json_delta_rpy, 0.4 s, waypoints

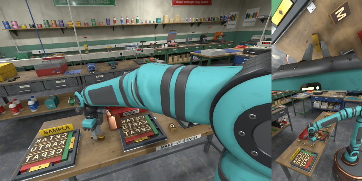R 595 205 32, 0 -1 -100, 81 -58 0, 28. Camera 71 209 498, 82 -37 -43, -43 -90 -5

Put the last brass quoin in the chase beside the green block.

{"arm": {"position": {"x": 0.0, "y": 0.0, "z": -6.0}}}
